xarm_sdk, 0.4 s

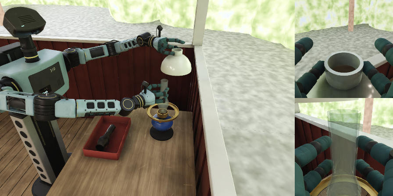R 694 157 1103, 49 87 0, 87 -49 0, 30, tips 19 -23 131, 19 23 131, -19 23 131, -19 -23 131. L 711 297 1277, 94 -35 0, -35 -94 0, 78, tips 19 47 131, 19 -47 131, -19 -32 132, -19 32 132. Base. Camera 930 -636 1600, -31 78 -55, 93 37 0
right.set_servo_cartesian([693.9, 157.4, 1103.0, 145.5, -89.9, 95.1])
right.set_gripper_position(225)
right.move_thumb(18.6, -22.7, 130.7)
right.move_index(18.6, 23.0, 131.0)
right.move_middle(-18.6, 22.7, 130.8)
right.move_ring(-18.6, -23.2, 130.9)
left.set_servo_cartesian([711.3, 297.0, 1277.0, 119.5, -89.7, 39.8])
left.set_gripper_position(592)
left.move_thumb(18.6, 46.9, 131.1)
left.move_index(18.6, -47.0, 130.8)
left.move_middle(-18.6, -32.0, 132.3)
left.move_ring(-18.6, 32.3, 132.0)
base.move(0.0, 0.0, 0.0)

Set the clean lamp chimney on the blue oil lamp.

right.set_servo_cartesian([693.7, 157.4, 1091.8, 149.1, -89.9, 91.6])
right.set_gripper_position(113)
right.move_thumb(18.6, -10.1, 127.1)
right.move_index(18.6, 3.3, 124.3)
right.move_middle(-18.6, 4.0, 124.3)
right.move_ring(-18.6, -3.6, 124.4)
left.set_servo_cartesian([710.8, 297.0, 1277.8, 107.6, -89.8, 51.8])
left.set_gripper_position(590)
left.move_thumb(18.6, 46.9, 130.7)
left.move_index(18.6, -47.4, 130.8)
left.move_middle(-18.6, -21.3, 130.6)
left.move_ring(-18.6, 21.0, 130.3)
base.move(0.2, 0.0, 0.0)
